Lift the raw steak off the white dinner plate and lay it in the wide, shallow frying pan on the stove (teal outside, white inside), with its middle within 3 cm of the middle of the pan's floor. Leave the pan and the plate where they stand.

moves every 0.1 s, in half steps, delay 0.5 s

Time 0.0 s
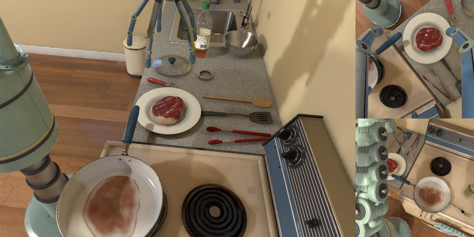C547 R494588405500600500600500492182t500400692i595469692m559581692r441581692l405469692e446514389

hold
R502502501
R504512499500502500500
R508530501497506501500
R514550503497508501500e518536504
R517568506497510501500e522550504
R519586507497512501500e521560505
R519598513496514501500e521570512
R514608520496514501500e520576516
R512614526496514499500e515580518
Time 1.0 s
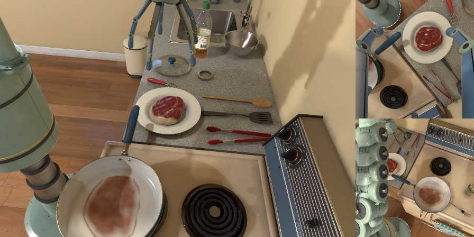C547 R495591405499600499599501490182t500400692i595469692m559581692r441581692l405469692e448516390

R508616531499514497500e509582516
R501610539501514496500e501578515
R498604542502512494500e497574516
R495594545504510495500
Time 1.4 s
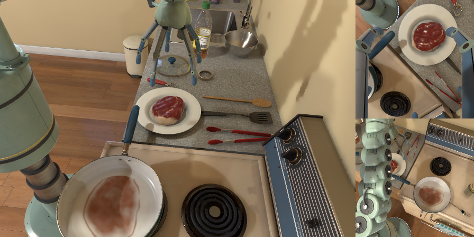C547 R499609407497600497598502481182t500400692i595469692m559581692r441581692l405469692e453529391

R490582545504510495500
R491566543504508495500
R489552536506506496500
R492538529505504498500
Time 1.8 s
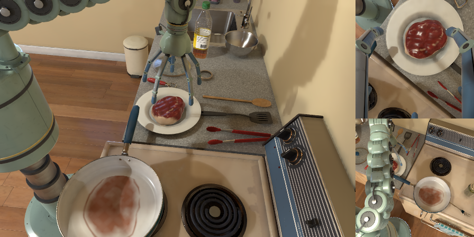C547 R500633413497600495596502471182t500400692i595469692m559581692r441581692l405469692e457548395

R494522517503504499500
R499510510
Re493534489
hold
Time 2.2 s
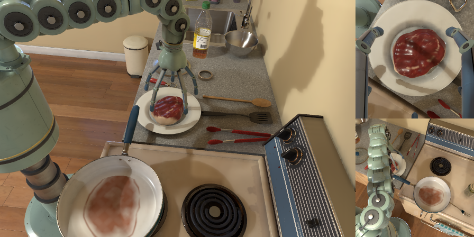C547 R499651423499600498593500464182t500400692i595469692m559581692r441581692l405469692e456559401

hold
R498530495t500501500i499500500m499499500r501499500l501500500
R498556493t500507500i494502500m496495500r504495500l506502500
R498558495t500512500i489504500m493491500r507491500l511504500e508508503
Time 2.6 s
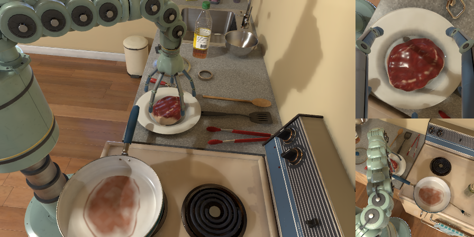C547 R498657427499600499592500461182t500400692i595469692m559581692r441581692l405469692e456562403

R501542498t500511500i489503500m493491500r507491500l511503500
R499524497t500508500i490503500m494491500r506491500l510503500
R500512500t500505500i490503500m494491500r506491500l510503500
R500510500t500505500i490503500m494491500r506491500l510503500
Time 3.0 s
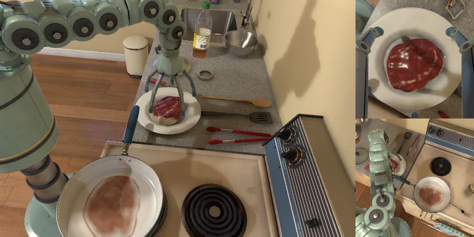C547 R498659427500600500592500461182t500400692i595469692m559581692r442581692l405469692e455567401

R498514499t500506500i490503500m494491500r506491500l510503500
R500516500t500508500i489503500m494491500r506491500l511503500
R500516500t500508500i488504500m493491500r506491500l511504500
R498516499t500509500i499500501m493491500r507491500l502501501
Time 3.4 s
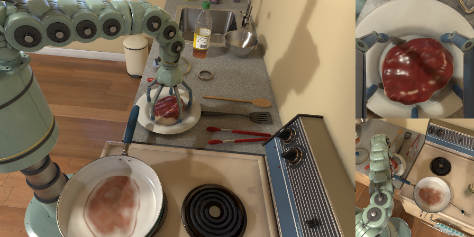C547 R497668426499600500592501461160t500413692i582473692m551570692r449570692l418473692e457570402

R498514499t500508500i500500501m493490500r507490500l500500501
Rt500509500m493490500r500499500
Rt500509500i498501501m500500501l502501501
Rt500510500l502500501
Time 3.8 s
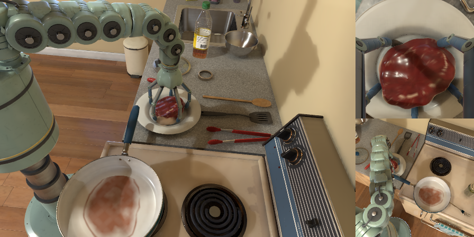C547 R498671426500600500592500461134t500423692i572477691m542558692r458558692l428477691e457571402

Rt500503500i489504502m493491500r507490501l511504501
Rt500509500i479507502m486481499r514481500l522507501
Rt500516500i471510501m481474498r519475499l530510501
Rt500518499i471509500m483477497r517477498l528509500
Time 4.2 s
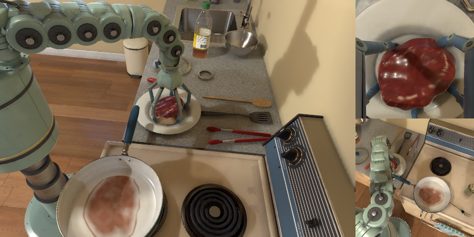C547 R498672426500600500592500461124t500430692i574476691m539553691r460556691l426476691e457572402

Rt500517499i473509499m485479497r515479498l526508499
Rt500517499i473509499m485480497r515480498l525508499
Rt500518499i473509499m485479497r515479497l525508499
Rt500519498i472509498m484479496r516479496l526509498
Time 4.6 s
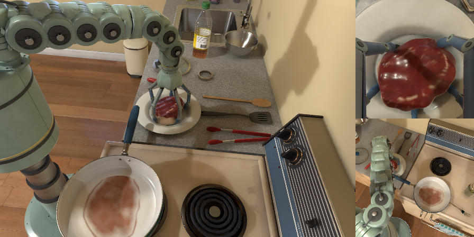C547 R498672426500600501592500461122t500432691i573476691m539553691r460555691l427476691e457572402

Rt500520498i471510498m484478496r516478496l527509498
R499496497t500520498i470510498m484478495r516478496l528509497
R499480497t500520498i470510498m484477495r516477496l528509497
R500460500t500520498i470510497m484477495r516477496l528509497
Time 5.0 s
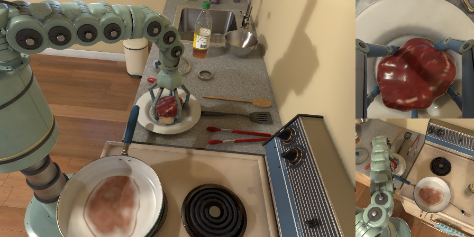C547 R498672426500600501592500461102t500439691i564479691m532544691r467546691l437480692e457572402

R500440500t500520498
R500430500500500500500i471509496m484477494r516477495l527509496
R502434501t500520497l527509496
R502458501i471509496m484477495r516477495l527509496
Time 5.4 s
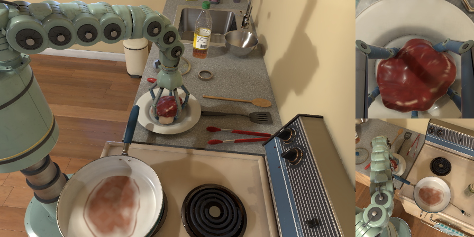C547 R497672426500600501592501461094t500443691i560480691m530541691r469543691l441481692e457572402

Rt500520497l527509497
R498498499i471509496m484478495r516478495
Rr516478495l527509496
Rt500519497m484478495
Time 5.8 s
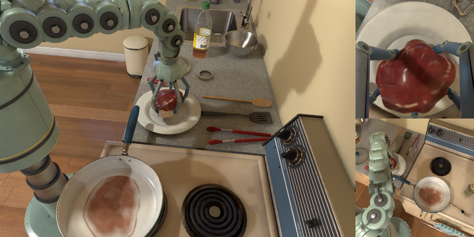C547 R497661426500600500592500461088t500446691i557482691m528539691r471540691l444482691e455564401

Rt500520497i472509496l527509496
R501492496r516478494
R498474489t500518497i473509496m485480495r515479495l525508497
R497454473t500516498i475508497m487482496r514481496l523507497
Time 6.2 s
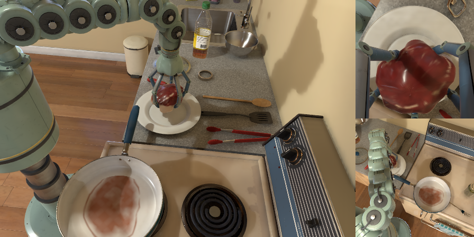C547 R498656426500600500592500461084t500448691i555482691m527536691r472539691l446482691e455562401

R493438453t500515498i478507497m488484496r512483496l521507497
R488432437t500513498i479507497m489485496r511485497l519506498
R484438420i480507497
R478452412l519506498e474442442
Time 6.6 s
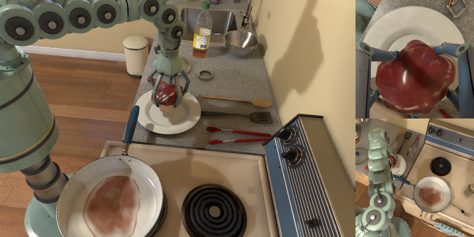C547 R497655426500600500592500461080t500450691i553483692m525535691r473537691l448483691e455562401

R478468405t500515498i478507497m487483496r512483496l521507497e473430457
R476478400t500517497i474508496m486480495r514480495l524508496e475430470
R473488397499500502500e474438484
R473492395e483444494
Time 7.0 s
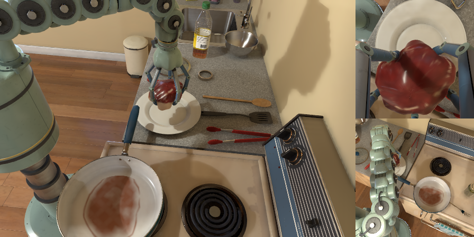C547 R496643415501600500592499461081t500450691i554483692m526536691r473538691l447483691e452553393

R471492396t500515498i477508497m487482495r513482496l521507497e491450495
R466492397t500514498i479507497m488484496r512484496l519506498e494456487
R461496399t500513499i480507498m489485497r511485497l518506498e492468476
R458498402t500512499i481506498m490486497l517506498e489480464
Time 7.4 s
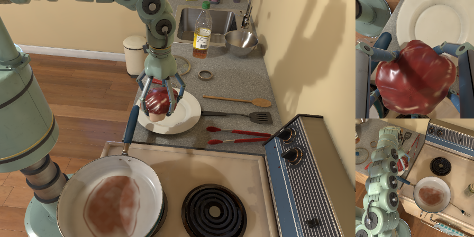C547 R492638397500600500592500461081t500450691i554482691m526536691r473538691l447483691e445540382

R460498403t500513498m489485497r511485497l518506498e490482456
R458498402t500516497i477507497m487483495r513483496l521507497e491486448
R454502401t500518497i474508496m485480494r515480495l525508496
R454510401t500518497i474509496
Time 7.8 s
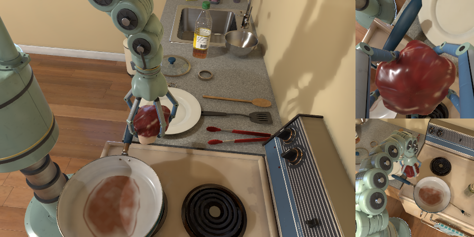C547 R486637374501600501592500461080t500450691i553483691m526535691r473537691l448483691e442530379

R457522406t500516497i475508496m486481495r514481495l523508497
R454534414t500514498i478507497m488484496r512483496l520507498
R458554426t500512498i481506498m490486497r510486497l518506498
R469568443t500511499i483506499m491487498r509487498l516505499
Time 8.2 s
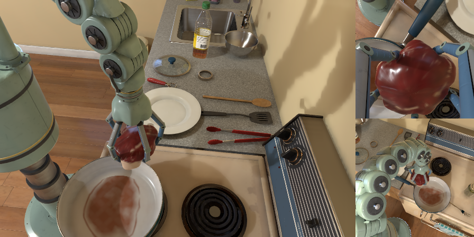C547 R476637350500600501592500461081t500450691i554482691m526535691r473538691l447483691e440526369

R481572464t500510499i484505499m491488498r509488498l515505499
R490568481t500513499i480506498m489485497r511485497l518506498
R494560494t500518497i473509496m485479494r515479495l525508496
R498548499t500521496i470510495m483477493r517477494l528509495
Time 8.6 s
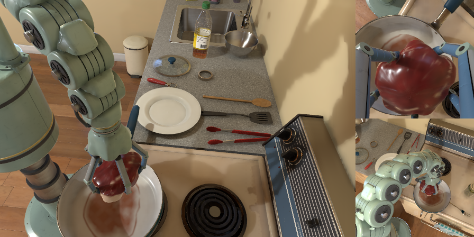C547 R468642332500600501592500462079t500451691i553483691m525535691r473537691l448483691e437527354

R500536500l528509496
R502524501t500516497i476508496m487481495r514481495l523508497
R500510500t500512499i481506498m490486497r510486497l518506498
Rt500509499i486505498m493490498r508489498l513504499
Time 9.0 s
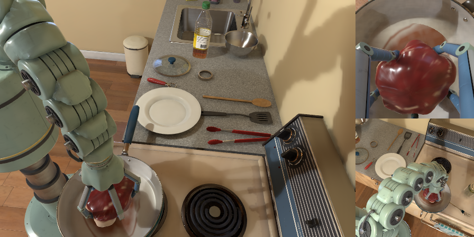C547 R463657323499600501592501462083t500449692i555482692m526536692r472539692l446482692e437538343

Rt500507500i489504499m494492499r506492499l510503500
Rt500507499i489504499m494492499r506492499l510503499
Rt500513498i481506498m489485497r511485497l518506498
Rt500519497i473509497m484478495r516478495l527509497
